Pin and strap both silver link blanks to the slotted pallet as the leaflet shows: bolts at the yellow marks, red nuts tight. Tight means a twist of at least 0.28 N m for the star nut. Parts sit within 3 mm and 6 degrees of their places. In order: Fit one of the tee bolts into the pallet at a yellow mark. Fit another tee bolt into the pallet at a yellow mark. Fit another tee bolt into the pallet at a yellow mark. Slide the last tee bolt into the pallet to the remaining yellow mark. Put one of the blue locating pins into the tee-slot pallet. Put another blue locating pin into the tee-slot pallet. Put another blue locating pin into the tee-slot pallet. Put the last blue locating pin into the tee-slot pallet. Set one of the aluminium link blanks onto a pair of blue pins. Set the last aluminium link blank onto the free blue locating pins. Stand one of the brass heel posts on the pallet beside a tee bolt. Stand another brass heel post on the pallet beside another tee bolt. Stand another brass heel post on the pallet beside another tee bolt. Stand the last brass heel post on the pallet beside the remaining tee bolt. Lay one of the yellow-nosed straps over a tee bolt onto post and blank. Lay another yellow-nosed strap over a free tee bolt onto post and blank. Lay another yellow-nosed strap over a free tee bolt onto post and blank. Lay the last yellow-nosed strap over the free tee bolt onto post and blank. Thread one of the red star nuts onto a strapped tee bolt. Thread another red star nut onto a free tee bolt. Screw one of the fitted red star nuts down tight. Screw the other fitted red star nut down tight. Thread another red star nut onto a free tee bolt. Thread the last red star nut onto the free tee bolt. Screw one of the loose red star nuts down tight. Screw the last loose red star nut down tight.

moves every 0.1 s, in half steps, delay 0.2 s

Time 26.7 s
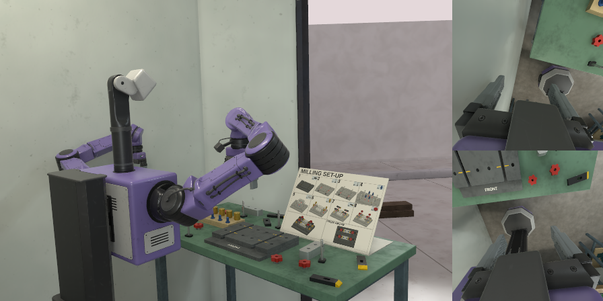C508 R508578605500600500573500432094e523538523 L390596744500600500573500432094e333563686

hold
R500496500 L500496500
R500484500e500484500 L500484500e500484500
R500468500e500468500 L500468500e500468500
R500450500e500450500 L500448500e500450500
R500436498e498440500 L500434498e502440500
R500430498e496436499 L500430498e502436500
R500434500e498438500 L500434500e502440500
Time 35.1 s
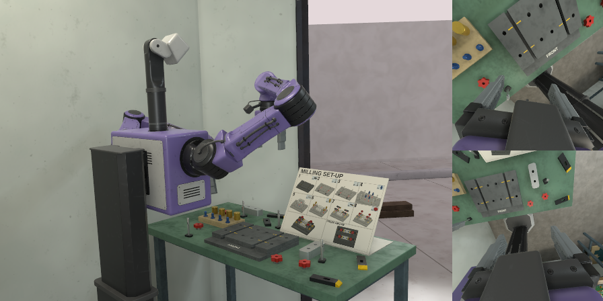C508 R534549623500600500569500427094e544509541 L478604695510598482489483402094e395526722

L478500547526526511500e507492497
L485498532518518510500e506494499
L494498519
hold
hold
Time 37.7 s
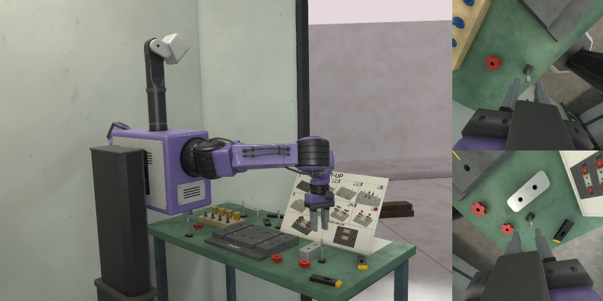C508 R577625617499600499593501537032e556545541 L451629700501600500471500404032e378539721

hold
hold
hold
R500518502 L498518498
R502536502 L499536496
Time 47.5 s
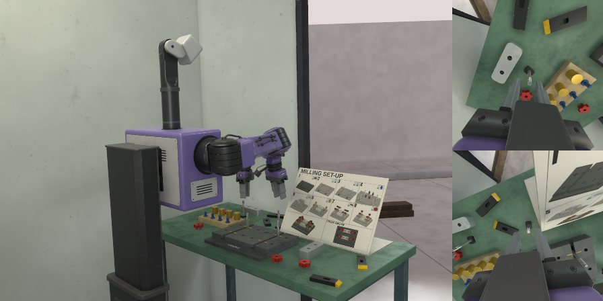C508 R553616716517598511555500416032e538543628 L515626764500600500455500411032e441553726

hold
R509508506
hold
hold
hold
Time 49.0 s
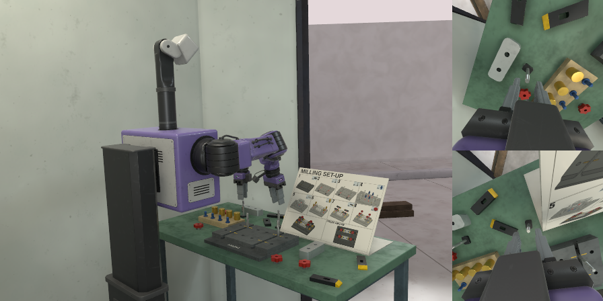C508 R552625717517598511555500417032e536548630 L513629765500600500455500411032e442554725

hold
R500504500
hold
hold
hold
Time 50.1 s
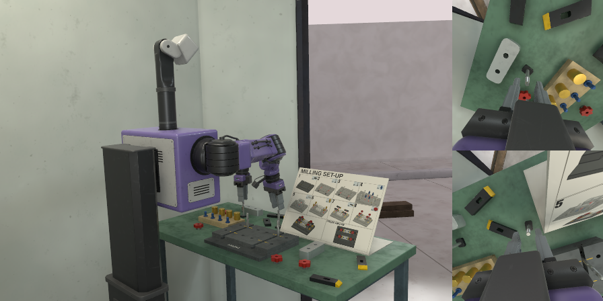C508 R551629716517598512555500417032e536550630 L513633765500600500455500411032e443557724

L500536498
L500522500
L500512500
hold
hold
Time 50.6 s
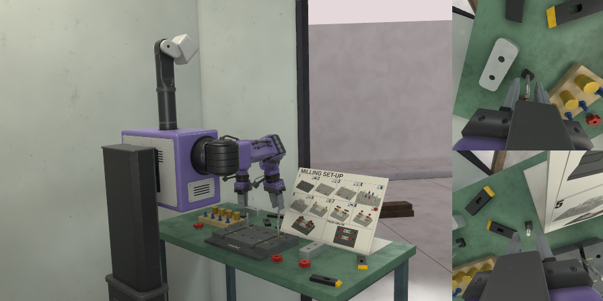C508 R551629716517598512555500417032e536550630 L513640765500600500455500411032e446560722

hold
L500500500500500500468
hold
hold
hold
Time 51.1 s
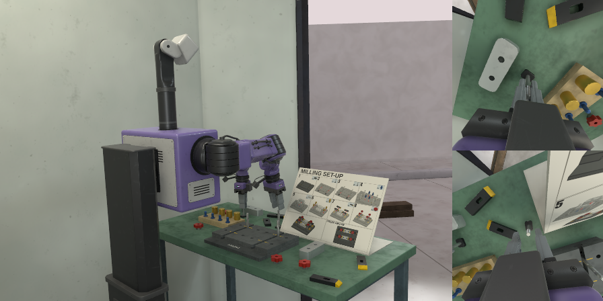C508 R551629716517598512555500417032e536550630 L513641765500600500455500411009e446560722

L498486498
L499462494
L494436478500498500500e457462530
L485416452
L475414421500496500500
L466424397498494500500
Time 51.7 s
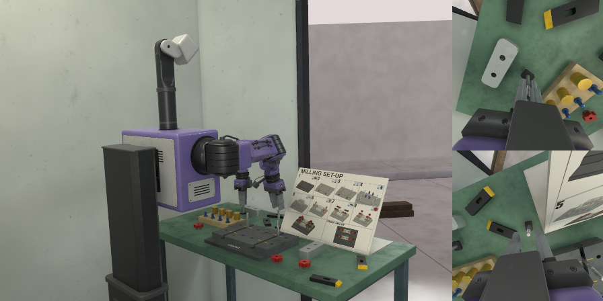C508 R552629717517598512555500417032e536550630 L513633762500600501456501410009e440555726

L459446379498494502500e423454529
L457466371498494502500
L458482367498494502500
L458490365498494502500
L456494363498494502500e468482506
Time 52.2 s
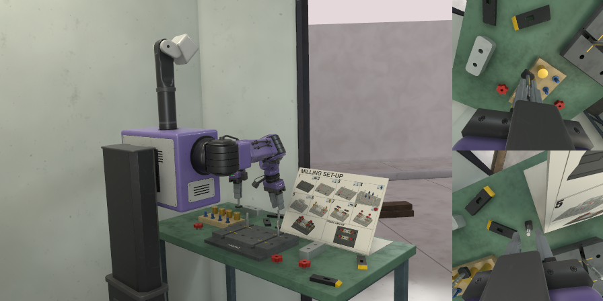C508 R551629716517598512555500417032e536550630 L506622740500600501459501409009e425545731

L456496363498494502500
L456498363498494502500
L456498365498494502500
L458498365500494500500e502484498
L456498363500494502500e511490498
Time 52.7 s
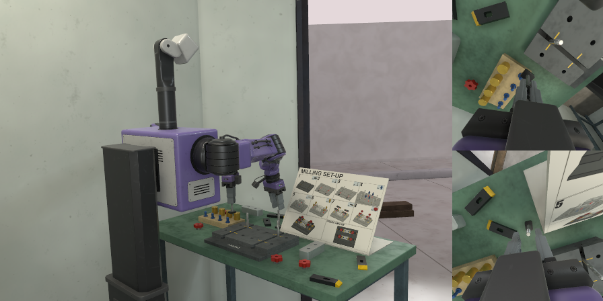C508 R551629716517598512555500417032e536550630 L498621712500600501463501407009e420541732

L458500363500494500500
L456506365498494502500
L458516367498494500500e547494489
L459532371498494502500e560506486
L465550389e565526483
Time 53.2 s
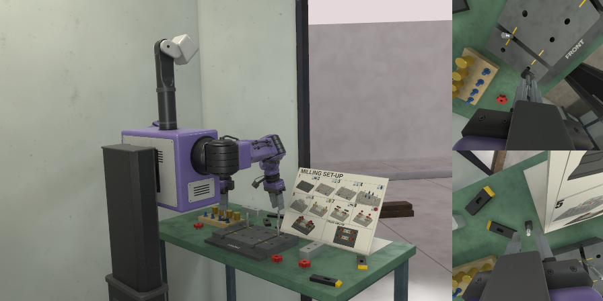C508 R551629716517598512555500417032e536550630 L489622685500600501467500405009e425539731

L472568415500496500500
L482572447
L491564474
L496546491
L498526498498500500500
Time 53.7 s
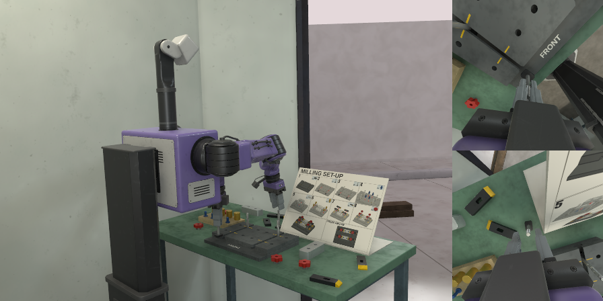C508 R552629716517598512555500417032e536550630 L484634669500600501470501405009e436545728

hold
L500504500
hold
hold
L502502500
L504500503
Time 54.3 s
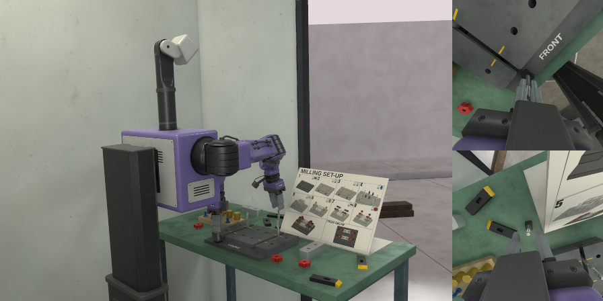C508 R551629716517598512555500417032e536550630 L484637669500600500470500405009e437547728

L510500510e498504502
L519500518e496504501
L520500520e496506501
L521500518e498502502
L514500513e500502500
Le502500500
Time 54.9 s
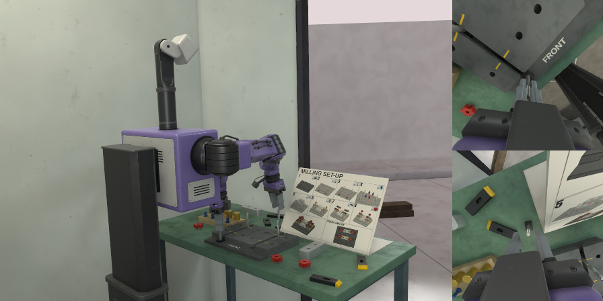C508 R551629716517598512555500417032e536550630 L487637671500600500470500405009e436547728

hold
hold
hold
R500518498 L526500524
R502536498 L552498547e502502500
R502550498 L565498560e504504499
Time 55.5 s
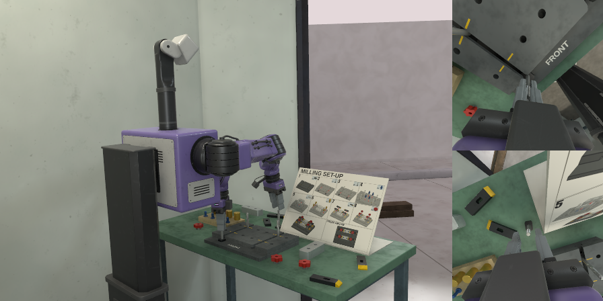C508 R552629716517598512555500417032e536550630 L488637673500600500470500405009e436547728

R502552500 L558498555e504508499
R500544500 L540500537
R498534500 L522498521
R498520500
R498512500500500500468 L504500503500500500523
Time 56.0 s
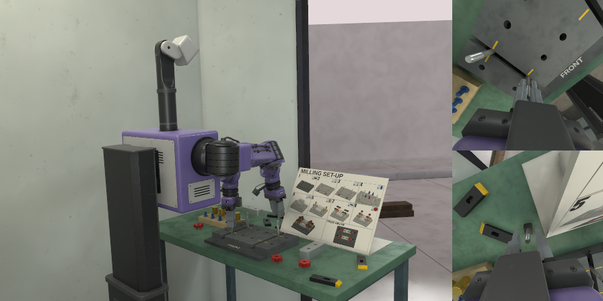C508 R552639716517598511555500417032e533557631 L499637682500600500470500405009e437548728

hold
hold
R500502500
R500500500 L500496500
R500488498500496500500 L500478500
R497472495500490500500 L500458500
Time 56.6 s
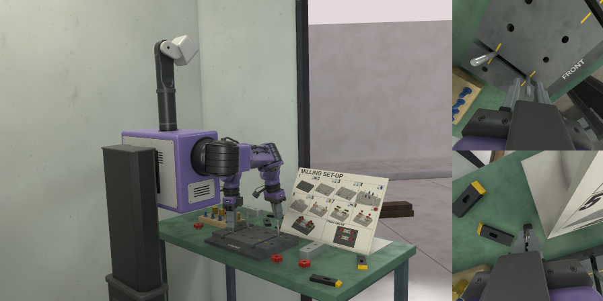C508 R552640716517598511555500417009e532558632 L499637683500600500470500405032e437548728

R493456486500476500500 L500438500
R485448473500460500500e562450457 L495430505500500500496e480462506
R476450456500440500500 L483436535e456470514
R469456443500424502500 L467452571e424484523
R464468436500412502500 L454478605e401496527
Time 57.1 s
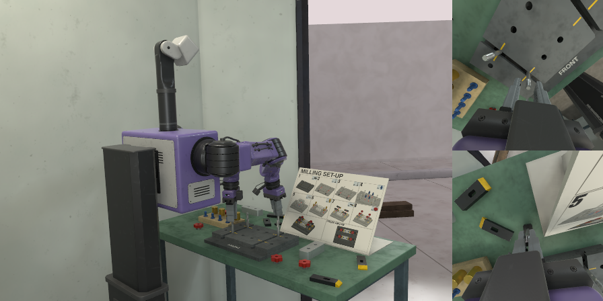C508 R550634714516598514567500425009e541550626 L499627683500600500470500405028e434541729

R461476431500406502500 L445500621500502500500e396508522
R459484429500404500500 L441512629e392512517
R460488427500404500500 L441518631e398516510
R458492424500404500500 L441518631502502500500e407514504
R459496422498404502500 L441520629e414518499
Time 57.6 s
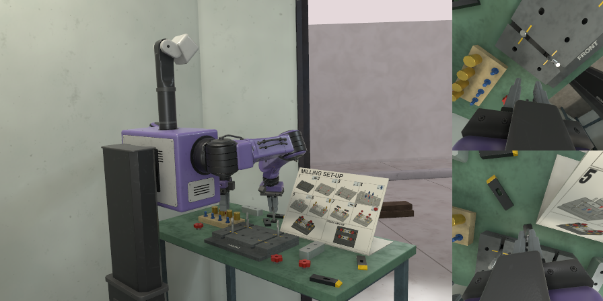C508 R543628701505598521597500477009e555545610 L489624704500600499469499405028e413542733

R459496422498404502500 L441520631502502502500e425516495
R459498422498404500500 L441520629500502502500e432518494
R459498422500404500500 L441520631
R459496420500404500500 L444520627500502500500
R459498420500404502500e517512446 L448528616
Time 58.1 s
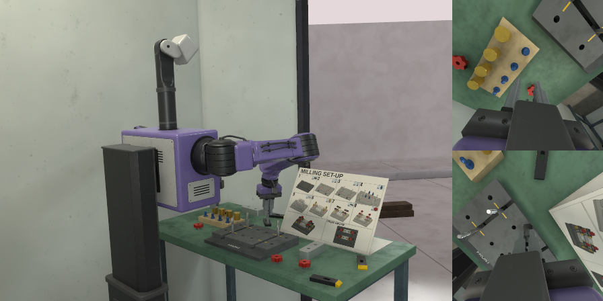C508 R535627685491598519591500542009e562547597 L477628731500600499468499405028e397546732

R459498420500404502500e514516452 L455532599502502500500
R461498419498404502500e510520459 L470538569
R463498419498404500500 L481538541
R463498419500404500500 L493530517
R464498417500404500500
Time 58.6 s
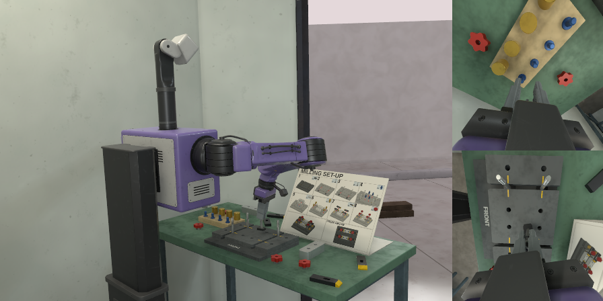C508 R527626669481598510545500589009e565549587 L468634751499600499467499406028e393548731

R464498417500404500500e504510472
R464498417498404500500e503512476
R465502420498404500500
R465506421498406502500
R468514424500414502500
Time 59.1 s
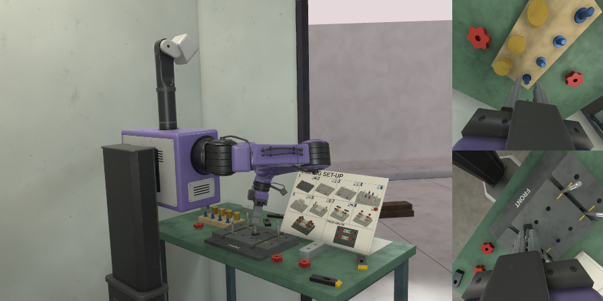C508 R520626653480598496480500598009e566551581 L467637753499600500467500406028e394549731

R469522430500426502500e502516482
R477532444500446500500e498526487
R482540458500464500500
R491546476 L500500500
R494546489500492500500
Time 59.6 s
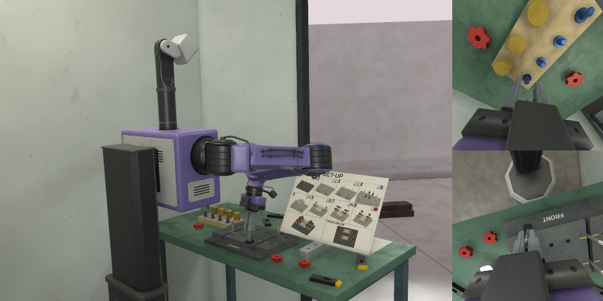C508 R514630639484598486433500574009e566554578 L467637753499600500467500406028e393549731

R498534498
hold
R500506500
R500504500500500500500
hold
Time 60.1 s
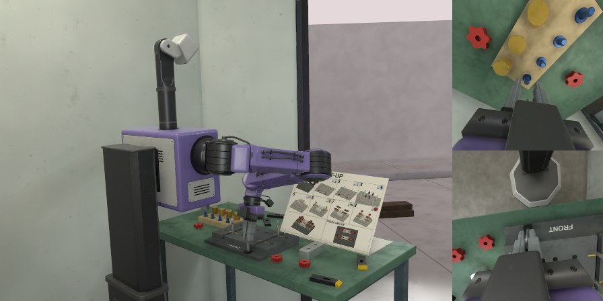C508 R513636637485598485429500570009e565557578 L467637753499600500467500406028e394549731

hold
R500504500500500500515
hold
hold
hold
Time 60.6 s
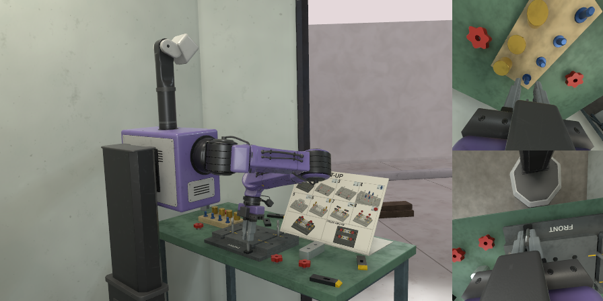C508 R513637637486598485429500570024e565557579 L467637753499600500467500406028e394549731

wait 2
R502500500500502500500
R502500500508512491500
R502500500516526483500
R502500500521536476500e501496484
R502498502522538474500
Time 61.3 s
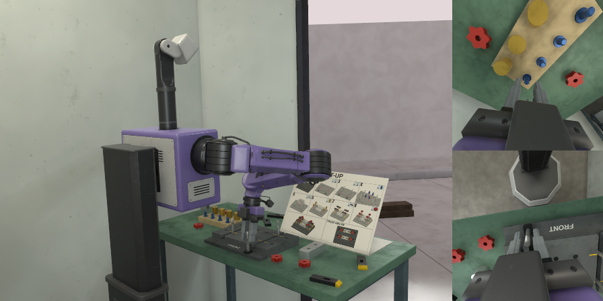C508 R513637637488599489432500574024e566557578 L467637753499600500467500406028e394549731

R500498502514528480500
R500498502
hold
R500500500500500498476
hold
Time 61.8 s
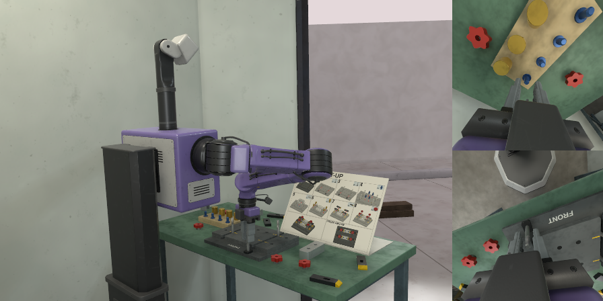C508 R513637637499600500447500585024e566556577 L467637753499600500467500406028e393549731

hold
hold
R500500500
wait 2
R502500502
R505500505
R514500513
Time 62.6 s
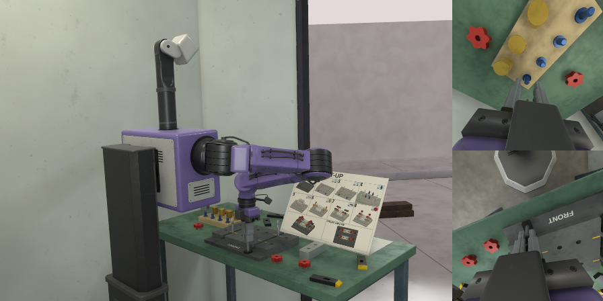C508 R513637637500600500446500584009e566556577 L467637753499600500467500406028e393549731

R521500518e500502500
R524500521e500502500
R523500519e500502500
R514500513e500502500
R507500507
